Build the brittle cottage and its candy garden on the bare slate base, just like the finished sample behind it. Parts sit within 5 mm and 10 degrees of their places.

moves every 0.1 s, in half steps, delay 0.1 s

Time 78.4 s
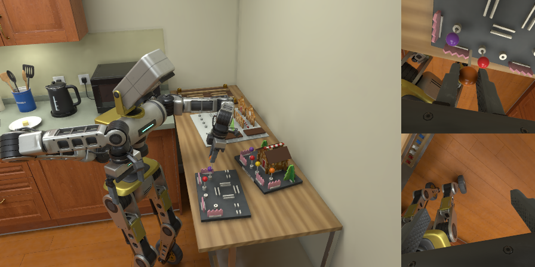C531 R439657422500600500452500412110e368609417 L508689502474597500514503401023e527655569

L509512392500504500500
L509522394
L509532400498502498500
L507546422498502498500
L505560450
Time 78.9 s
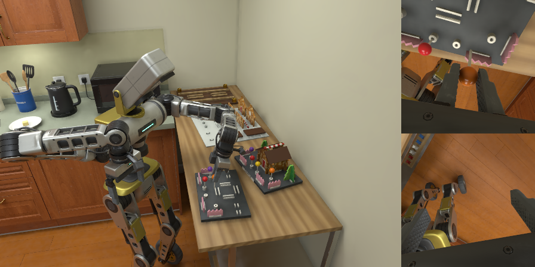C531 R439657422500600500452500413110e368609417 L510695474474597501512504401023e522655543

L506554476498502500500
L504540492
L502520500
hold
L500500500
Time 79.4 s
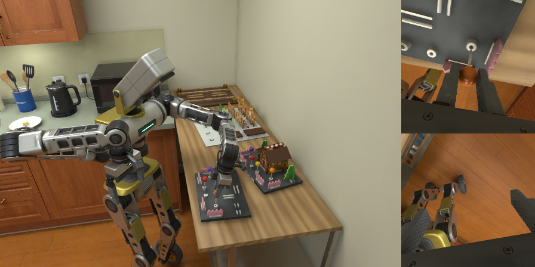C531 R439657422500600500452500413110e368609417 L510705469475597501511504401023e521659540

hold
L500502500
L498506500
L498512500
L500520500
L500524500
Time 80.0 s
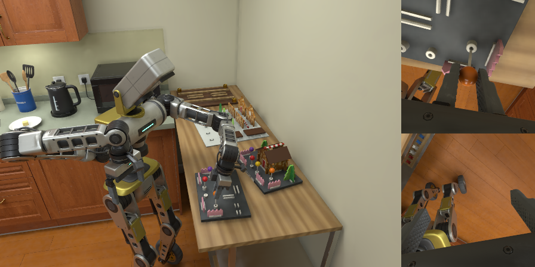C531 R439657422500600500452500413110e368609417 L510708469474597501511504401023e521660540

L500520500
L500516500
hold
hold
hold
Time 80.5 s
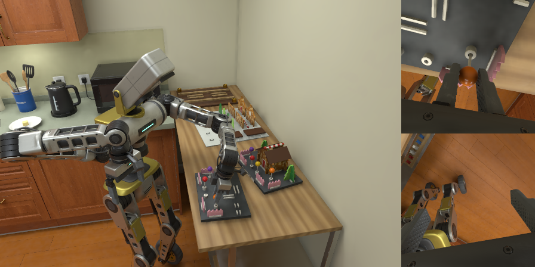C531 R439657422500600500452500413110e368609417 L510712469474597501511504401023e520662540

hold
L500500500500500500516
hold
hold
hold
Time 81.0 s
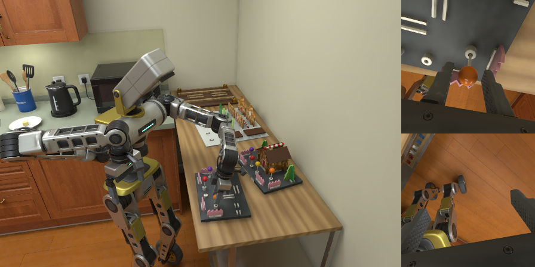C531 R439657422500600500452500413110e368609417 L510712469475597501511504401039e520662540

hold
hold
hold
hold
L500482500
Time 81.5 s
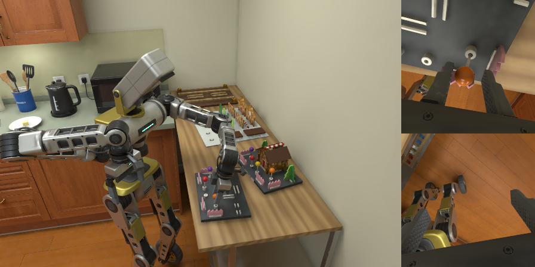C531 R439657422500600500452500413110e368609417 L510712469475597501511504401039e520662540

L502464504
L504454520
L507452542500498498500
L507460570
L505474594500498498506
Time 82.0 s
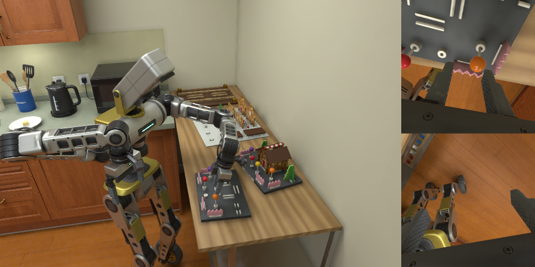C531 R439657422500600500452500413110e368609417 L511700478476597500511503401039e524657549

L503484606500498498500
L499490610500498498500
L497494610502498498500
L497496608502498498500
L497498608502498496500
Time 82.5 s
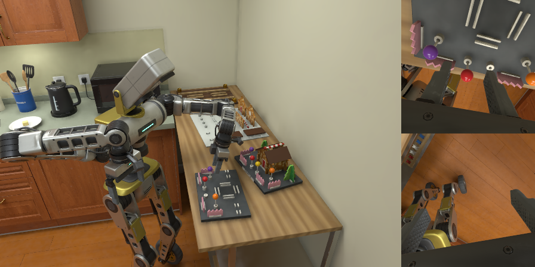C531 R439657422500600500452500413110e368609417 L511697507479598499514502401045e526657578

L495500610
L495500610502498498500
L493502610502498498500
L493502610500498498500
L493502608500498496500
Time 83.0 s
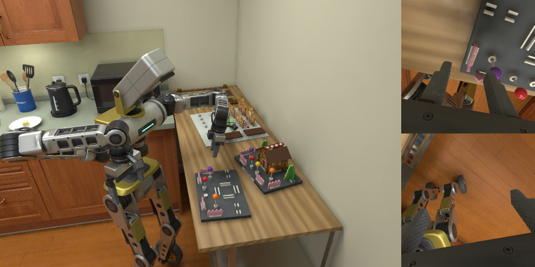C531 R439657422500600500452500413110e368609417 L510697538482598499516502401045e515655609

L493502608
L493504608502498498500
L491504608502498498500
L491504608502498496500
L491504608502498496500
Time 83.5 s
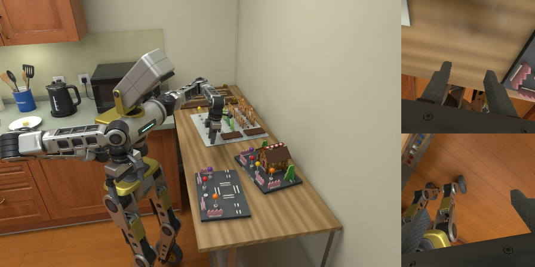C531 R439657422500600500452500413110e368609417 L508698567486599499518502402045e488646635

L491504608502498496500e377470550
L491504608500498496500
L491504608500498496500
L491506610
L489506608502498498500
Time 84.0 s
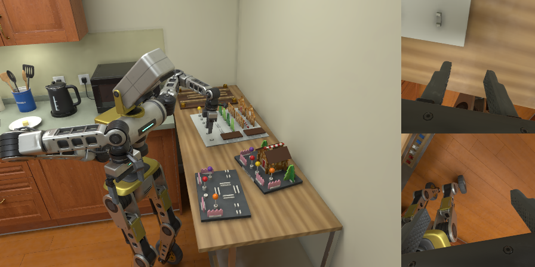C531 R439657422500600500452500413110e368609417 L505700597489599499520501402045e455638643

L489504608502498496500e412492495
L489504608502498496500e422498493
L489506608500498496500e440496489
L489506608500498496500e452496489
L487506606502498496500e460502491
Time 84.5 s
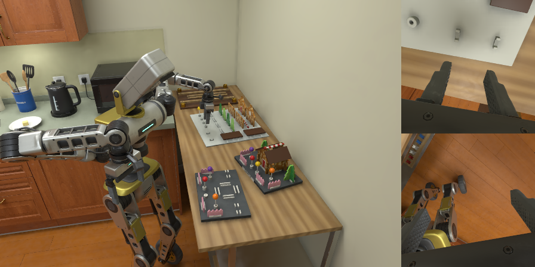C531 R439657422500600500452500413110e368609417 L502701627493600499522501403045e435637640

L487506606502498496500e468504492
L487506606502498496500e482510496
L485506606502498496500
L485508606
L483508608500498496500
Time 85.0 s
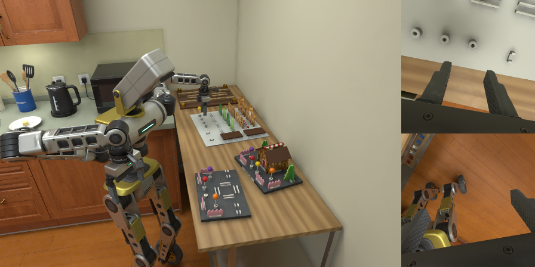C531 R439657422500600500452500413110e368609417 L498703657496600500524501403045e431639639

L483506606e508516504
L483506604502498496500e518518508
L483506598e524514508
L481506588502498498500e526512508
L485504564
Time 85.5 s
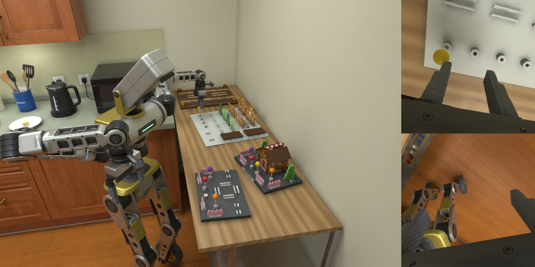C531 R439657422500600500452500413110e368609417 L492705685499600499527500404045e436643641

L488502538502500498500
L494502516
hold
L502500500
hold
hold
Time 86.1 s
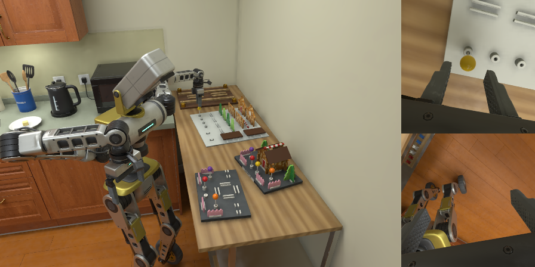C531 R439657422500600500452500413110e368609417 L490705690500600500527500404045e437643642

hold
L500512500
L500526500
L502536500
L500538500
L500526500
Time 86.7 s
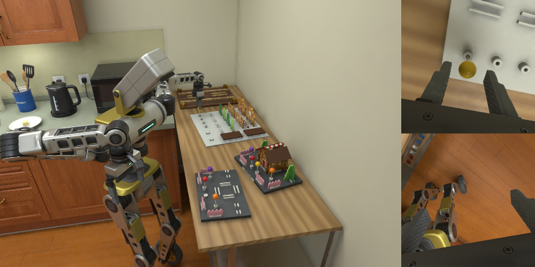C531 R439657422500600500452500413110e368609417 L491712690500600500526500404045e438646642

L500514500
hold
hold
L500500502500500500475
hold
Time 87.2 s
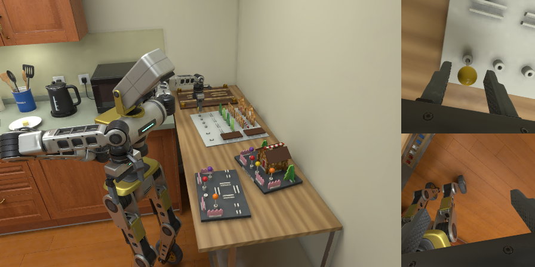C531 R439657422500600500452500413110e368609417 L491714690500600500527500404031e438647642

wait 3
L500500500500500500496
hold
hold
L500484500
L500468498
L508466492
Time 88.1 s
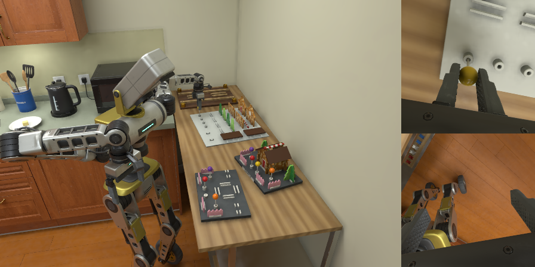C531 R439657422500600500452500413110e368609417 L491711690500600500526500404023e438645642

L520474484e506494502
L535484458e500498500
L543488431500502500500
L541486413
L537484402498502500500
